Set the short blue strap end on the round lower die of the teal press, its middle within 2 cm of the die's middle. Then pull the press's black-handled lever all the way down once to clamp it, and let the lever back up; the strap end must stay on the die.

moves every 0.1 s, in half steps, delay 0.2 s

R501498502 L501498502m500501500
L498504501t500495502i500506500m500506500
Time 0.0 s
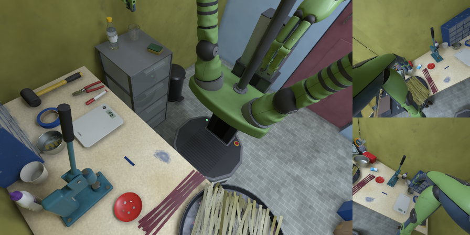C555 R487569396500600500432500427118t515472641i523610644m506610644e534563490 L565564339500600500568500573118t515527641i523390644m506390644e661563367

L494512502t500489502i500512500m500512500
L483530501t500489502i500512500m500512500
L472550500t500491503i500512500m500512500
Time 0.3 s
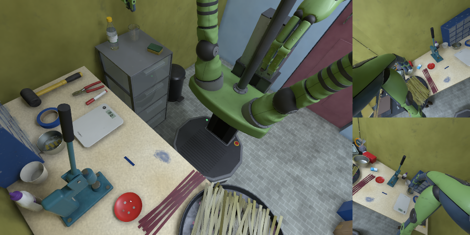C555 R487569396500600500432500427118t515472641i523610644m506610644e534563490 L565565339500600500568500573117t515525642i523393644m506393644e661563367

L456574500502498499500t500495502i500505500m500505500
L443596501t500498501i500505500m500505500
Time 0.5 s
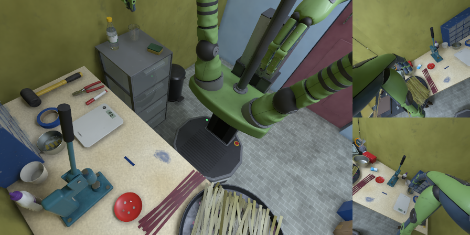C555 R487569396500600500432500427118t515472641i523610644m506610644e534563490 L564567339500600500568500573100t515517643i523402644m506402644e662563367

L433610501502498499500t500499501
L429618499502498499500t500497498
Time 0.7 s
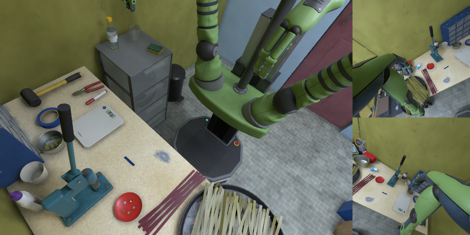C555 R487569396500600500432500427118t515472641i523610644m506610644e534563490 L560573339500600500568500574093t515514645i523406644m506406644e661563367

L429620499t500494502i500503500
L429622499t500504499i500501500
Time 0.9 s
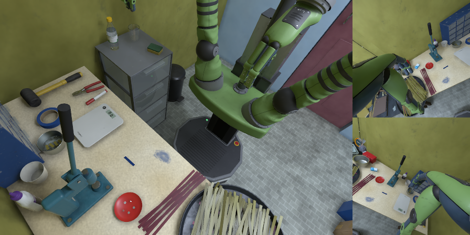C555 R486569396500600500432500427118t515472641i523610644m506610644e534563490 L554582339501600501567499574091t515514645i523408644m506408644e659563366

L429622499503498500500t500502499
L429620499t500502499i500499500
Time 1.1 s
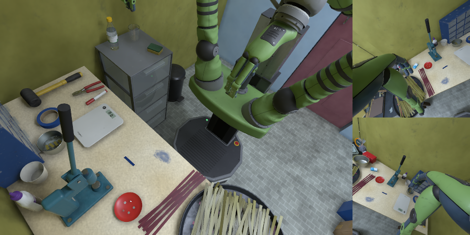C555 R486569396500600500432500427118t515472641i523610644m506610644e534563490 L548592339502600501567498574087t515511646i523409644m506408644e656563365

L428620501t500494499i500501500m500501500
L428620501502498499500t500488504i500506500m500504500
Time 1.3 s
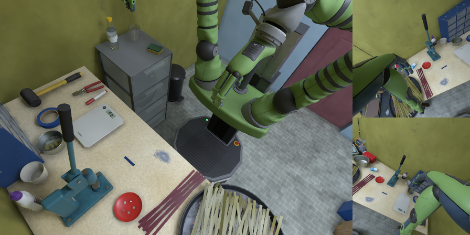C555 R486569396500600500432500427118t515472641i523610644m506610644e534563490 L542602339502600502567497575092t515516645i523409644m506408644e652563364

L428620501t500499499i500499500m500499500
L428620501502498499500t500500498m500499500
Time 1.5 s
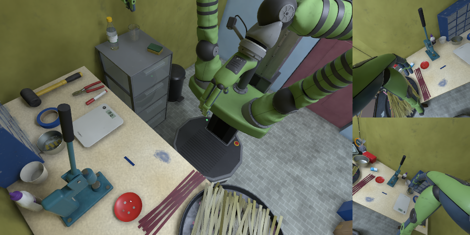C555 R486569396500600500432500427118t515472641i523610644m506610644e534563490 L536612339502600502566497575088t515512645i523409644m506409644e647563362

L429620499
L429620499501498502500t500500498
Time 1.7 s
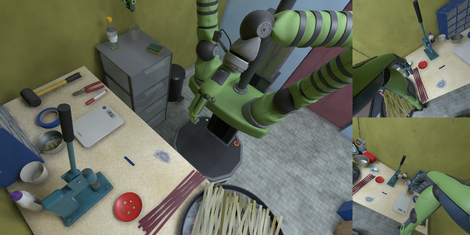C555 R486569396500600500432500427118t515472641i523610644m506610644e534563490 L530622339503600503566496575083t515509646i523411644m506409644e641563360

L430622501501498502500
L429620502503498500500
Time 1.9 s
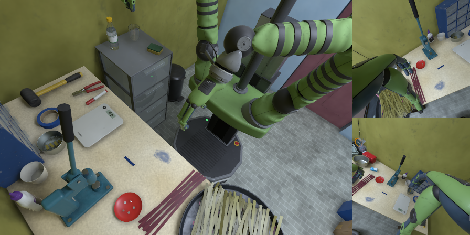C555 R486569396500600500432500427118t515472641i523610644m506610644e534563490 L524632339503600503565495576087t515510644i523408644m506408644e634564359

L429620502
L429620499502498499500
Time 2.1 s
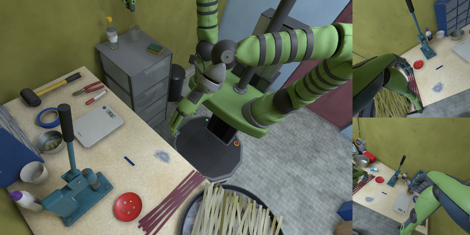C555 R486569396500600500432500427118t515472641i523610644m506610644e534563490 L518642339503600504565495576087t515510643i523408644m506408644e626566357

L429620499
L429620499500498500500
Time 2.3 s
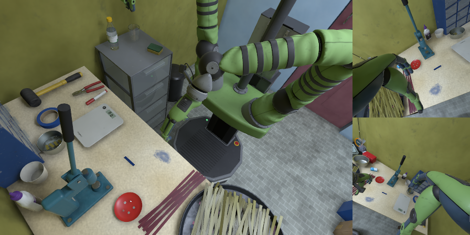C555 R486569396500600500432500427118t515472641i523610644m506610644e534563490 L512652339504600505565494576087t515510643i523408644m506408644e618568356

L429620499500498500500
L428620501
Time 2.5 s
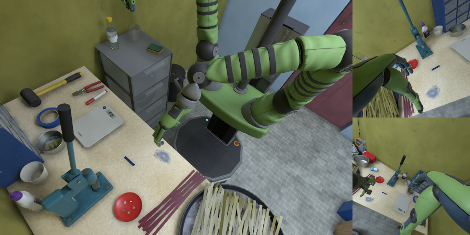C555 R486569396500600500432500427118t515472641i523610644m506610644e534563490 L506662339505600505564493576087t515510643i523408644m506408644e609571355

L428620501503498500500
L429620499
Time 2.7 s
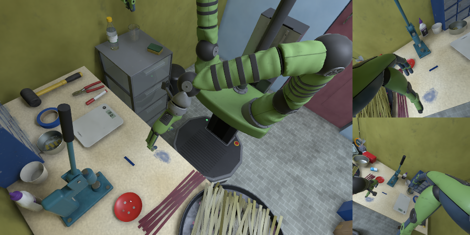C555 R486569396500600500432500427118t515472641i523610644m506610644e534563490 L500672339505600505564493577087t515510643i523408644m506408644e600575354

L433614498
L439606499500498500500
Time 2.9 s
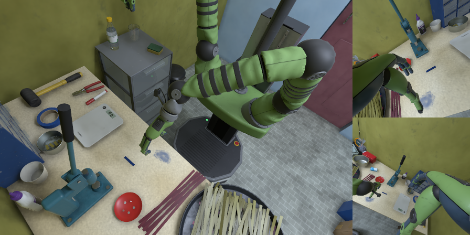C555 R486569396500600500432500427118t515472641i523610644m506610644e534563490 L494682339505600506563492577087t515510643i523408644m506408644e591581354

L449588501
L460568499
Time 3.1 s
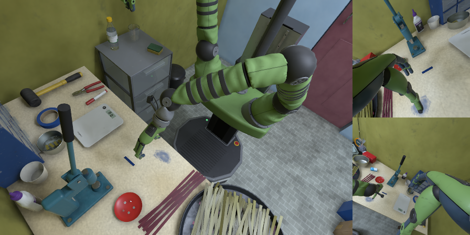C555 R486569396500600500432500427118t515472641i523610644m506610644e534563490 L488692339506600507563491577087t515510643i523408644m506408644e583586354

L476542499
hold
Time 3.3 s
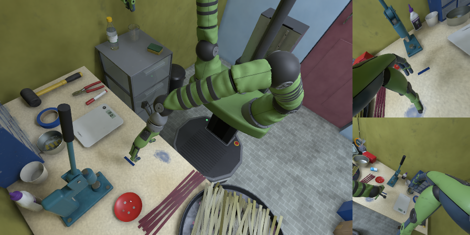C555 R486569396500600500432500427118t515472641i523610644m506610644e534563490 L484699339506600507563491578087t515510643i523408644m506408644e578591354

L497506500
hold
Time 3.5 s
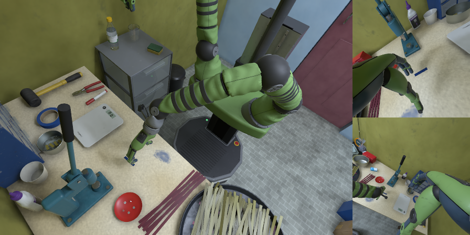C555 R486569396500600500432500427118t515472641i523610644m506610644e534563490 L481703339506600506562491578087t515510643i523408644m506408644e576592355

hold
hold
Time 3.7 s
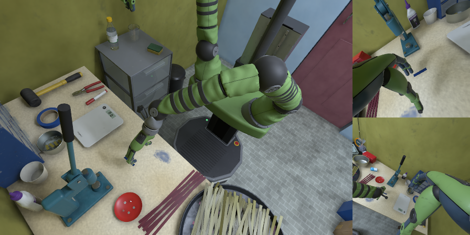C555 R486569396500600500432500427118t515472641i523610644m506610644e534563490 L481703339506600506562491578087t515510643i523408644m506408644e576593355

hold
hold
L506496501
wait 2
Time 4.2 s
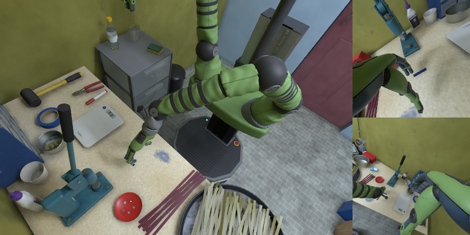C555 R486569396500600500432500427118t515472641i523610644m506610644e534563490 L481703339506600506562491578087t515510643i523408644m506408644e576593355

L503496500
hold
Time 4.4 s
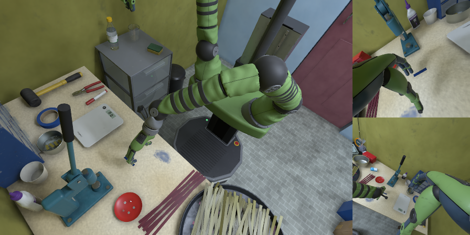C555 R486569396500600500432500427118t515472641i523610644m506610644e534563490 L481703339506600506563492578087t515510643i523408644m506408644e576592355

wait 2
L498506501
L493518504
L483534504
